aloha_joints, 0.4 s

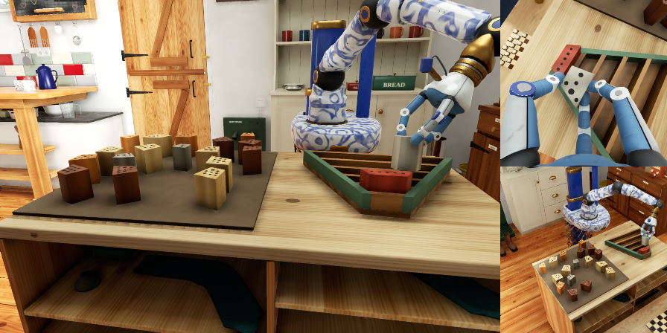R joints -19 52 19 63 -54 84 -128, 634 135 134, 21 -60 -77, -97 0 -26, 28, tips 0 -40 147, 10 8 148, -11 8 148. Torso joints 480. Base. Camera 1318 -76 285, -94 -17 -30, -17 98 -2
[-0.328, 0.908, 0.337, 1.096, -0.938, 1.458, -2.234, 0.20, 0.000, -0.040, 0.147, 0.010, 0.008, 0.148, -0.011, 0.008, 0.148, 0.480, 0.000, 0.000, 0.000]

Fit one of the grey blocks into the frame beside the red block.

[-0.330, 0.925, 0.331, 1.119, -0.943, 1.429, -2.205, 0.09, 0.000, -0.025, 0.144, 0.010, -0.002, 0.145, -0.011, -0.002, 0.146, 0.480, 0.000, 0.000, 0.000]
